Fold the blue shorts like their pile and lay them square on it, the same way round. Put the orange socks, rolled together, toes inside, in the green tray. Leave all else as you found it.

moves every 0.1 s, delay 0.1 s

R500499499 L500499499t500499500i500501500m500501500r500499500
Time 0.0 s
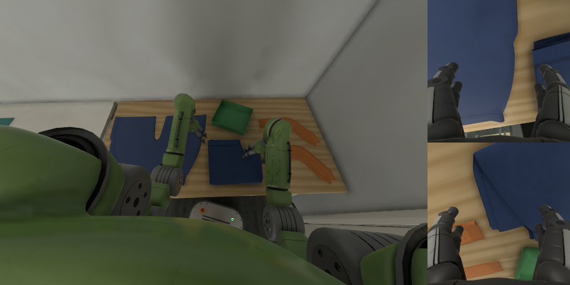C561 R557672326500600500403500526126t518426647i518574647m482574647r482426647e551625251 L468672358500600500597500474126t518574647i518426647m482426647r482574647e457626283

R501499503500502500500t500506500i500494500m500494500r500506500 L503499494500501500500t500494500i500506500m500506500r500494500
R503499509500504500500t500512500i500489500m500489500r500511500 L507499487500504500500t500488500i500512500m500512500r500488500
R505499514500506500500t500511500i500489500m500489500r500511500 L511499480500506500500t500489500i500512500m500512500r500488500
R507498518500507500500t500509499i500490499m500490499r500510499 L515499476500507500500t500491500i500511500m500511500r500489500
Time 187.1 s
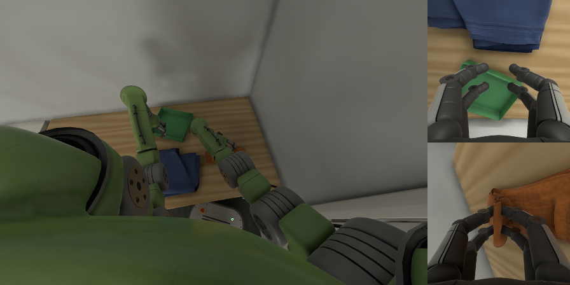C561 R524685340569571483432571517002t519490647i518509645m482509644r482490648e518613288 L424657352499600500401499484032t518524647i518476646m482476646r482524646e448617282

R497503500501498505500
R499502499
hold
hold
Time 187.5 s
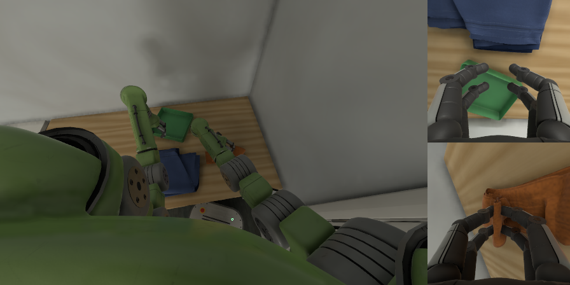C561 R522686340565574485428567516002t519490647i518509645m482509644r482490648e519615287 L424657352499600500401499484032t518524647i518476646m482476646r482524646e448617281

hold
Rt500526485i500468481m500470482r500537475
Rt500508494i500488493m500488494r500516490
Rt500487499i500512501m500512502r500490498
R502499499t500480500i500522502m500521503r500480499
R502498499501500500500t500479500i500525502m500524502r500478499
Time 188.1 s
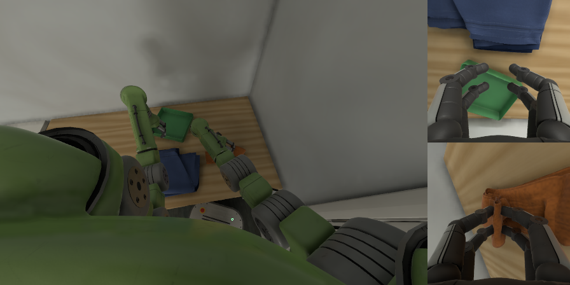C561 R523686340566574485428567516021t519480646i518517646m482517646r482483646e519615287 L424657352499600500401499484032t518524647i518476646m482476646r482524646e448617281

Rt500488500i500516501m500516501r500484500
R500497499t500497500i500505500m500506500r500494500
R499496499500500501500t500501500m500500499
R499496499m500499500r500501500
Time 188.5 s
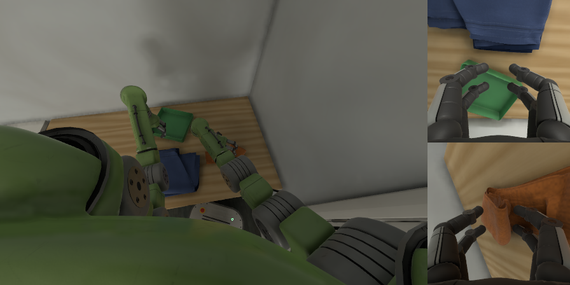C561 R522686340565574485428567517047t519469647i518531647m482532647r482468646e519615286 L424657352499600500401499484032t518524647i518476646m482476646r482524646e447617281

R499495499500500501500i500499500m500499500r500501500
R499494499501501503500
R499493499501501505500
R500492499502501508500
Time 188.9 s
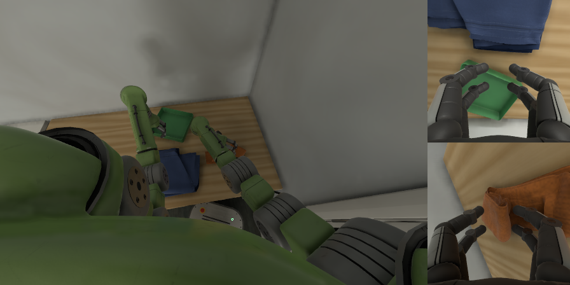C561 R522684340562577485425564518046t519469647i518531647m482531646r482469646e521615285 L425657352499600500401499484032t518524647i518476646m482476646r482524646e448617281

R500490499503501511500
R501489498503502512500
R502489499503502512500
R503491498504504514500
